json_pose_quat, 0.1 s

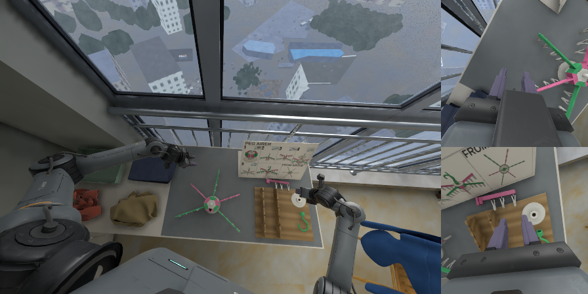R 461 -357 168, 19 8 -98, 21 -98 -4, 30. L 396 268 181, 25 -29 -92, -77 -64 -1, 35. Base. Head 22 67. Camera 214 22 1008, 36 15 -92, 37 -93 0
{"right": {"position": [0.461, -0.357, 0.168], "rotation": [0.029, -0.989, -0.104, -0.101], "gripper": 0.030}, "left": {"position": [0.396, 0.268, 0.181], "rotation": [0.080, 0.889, -0.415, 0.178], "gripper": 0.035}, "base": [0.000, 0.000, 0.000], "head": [0.384, 1.171]}

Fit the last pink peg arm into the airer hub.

{"right": {"position": [0.482, -0.346, 0.131], "rotation": [0.027, -0.991, -0.112, -0.074]}}
